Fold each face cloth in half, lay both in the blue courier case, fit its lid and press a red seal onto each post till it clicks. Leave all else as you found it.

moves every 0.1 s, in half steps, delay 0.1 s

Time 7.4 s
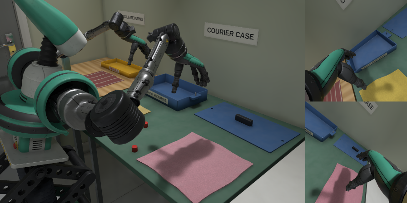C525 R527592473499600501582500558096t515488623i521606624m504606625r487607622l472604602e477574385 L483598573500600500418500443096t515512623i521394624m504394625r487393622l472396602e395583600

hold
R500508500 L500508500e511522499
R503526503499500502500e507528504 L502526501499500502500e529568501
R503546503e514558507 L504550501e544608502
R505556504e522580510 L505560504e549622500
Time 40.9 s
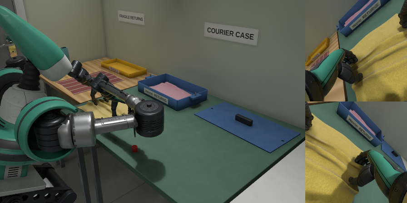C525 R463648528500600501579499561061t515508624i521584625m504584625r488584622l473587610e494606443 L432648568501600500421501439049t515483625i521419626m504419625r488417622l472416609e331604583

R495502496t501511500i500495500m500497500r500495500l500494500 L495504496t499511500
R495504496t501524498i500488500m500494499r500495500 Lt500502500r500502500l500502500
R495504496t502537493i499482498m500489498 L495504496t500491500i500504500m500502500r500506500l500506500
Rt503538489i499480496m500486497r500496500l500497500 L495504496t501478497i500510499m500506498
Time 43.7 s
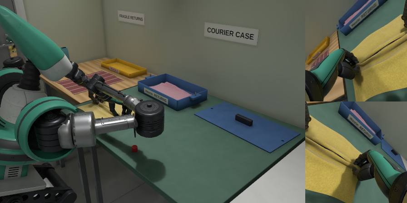C525 R459648525500600501579499561007t517543621i521565625m504565624r488561622l472563609e494606443 L428648565501600501421501439005t517456620i521436625m504435625r488439622l473437610e328605582

Rt499501500i500493498 Lt499500500i500507498r500502500l500502500
Rt499500500i500494499 Lt499502501i500506499m500503500
Rt499498501i500495499m500498500r500498499l500499500 Lt499503502i500504499m500502500
Rt499497501i500496499 Lt499503502
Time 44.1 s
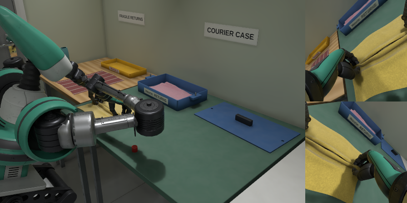C525 R459648525500600501579500561008t517541622i521564625m504564625r488560622l472562609e494606443 L428648565501600500421501439008t517459621i521436625m504436625r488440622l473439610e328605582

Rt499497501m500499500 Lt499503501i500503499r500501500
Rt499497501i500497500r500499500 Lt499503501l500501500
Rt499497501i500498500 Li500502500r500502500
Ri500499500 Lt499502501
Rt500502500i500497500r500499500l500499500 Lt500499500i500503500
Rt500506498i500495498m500498499 Lt500494498i500506498m500503499
Rt500507498i500494498m500497499 Lt500493497m500504499
Rt501507498r500499500
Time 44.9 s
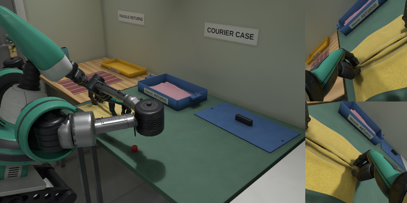C525 R459648525500600501579500561010t515538623i521562625m504563625r488559622l472560609e494606443 L428648565501600500421501439009t516461623i521438625m504437625r488442622l473440610e328605582

Lt500495498
hold
R498498499 L499498497
R497486501 L499486497
R497468501 L499468496
R499448502 L501448496
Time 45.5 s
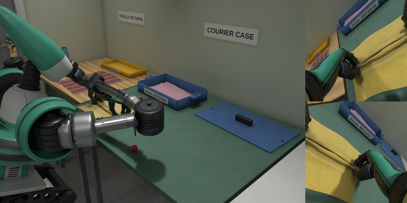C525 R458645525500600500579500561009t515539623i521562625m504562625r488559622l472560609e494605444 L428645564500600500421500439008t516461623i521438625m504438625r488442622l473440610e328604583

R499430502 L501430496e510474501
R499414502e494450506 L501414498e511468498
R497402501e489430502 L500402500
R498396499e487424495 L500398500
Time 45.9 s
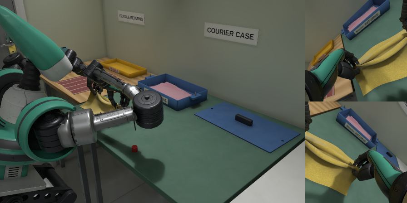C525 R458629525500600500579500561009t515539623i521562625m504562625r488558622l472560609e493595444 L428629564500600500421500439008t516461623i521439625m504438625r488442622l473440610e331598583

R498394499e482418492 L501394498
R501396498 L499394497
R501398498e474426489 L498398499
R500408500e472426484 L500408500
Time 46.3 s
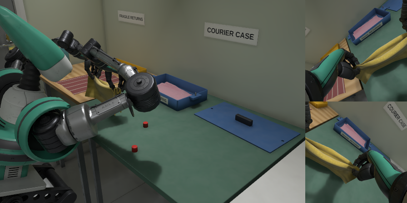C525 R458611525500600500580500561009t515539623i521562625m504562625r488558622l472560609e490584443 L428611564500600500421501439008t516461623i521439625m504438625r488442622l473440610e334593583

R498426499e472434482 L500428500500502500500
R498460499e484466490 L499462497
L500488500
hold
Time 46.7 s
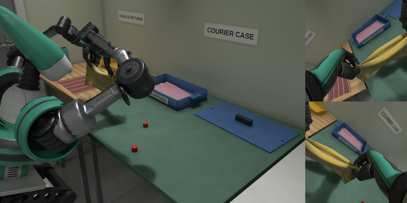C525 R458599525500600500580500561009t515539623i521562625m504562625r488558622l472560609e485572441 L428599564500600500420500440008t516461623i521439625m504438625r488442622l473440610e338588582

hold
hold
hold
hold
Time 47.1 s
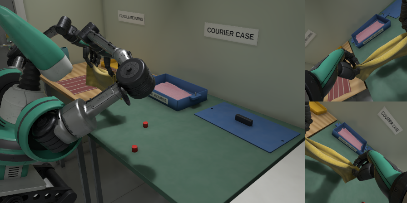C525 R458599525500600500580500561009t515539623i521562625m504562625r488558622l472560609e485572441 L428599564500600501420501440008t516461623i521439625m504438625r488442622l473440610e338588582

hold
hold
hold
hold
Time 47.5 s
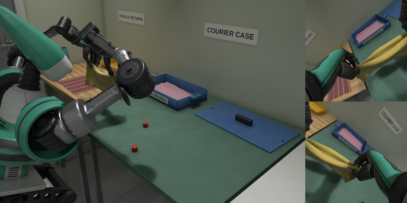C525 R458599525500600500580500561009t515539623i521562625m504562625r488558622l472560609e485572441 L428599564500600500420500440008t516461623i521439625m504438625r488442622l473440610e338588582

hold
hold
hold
hold
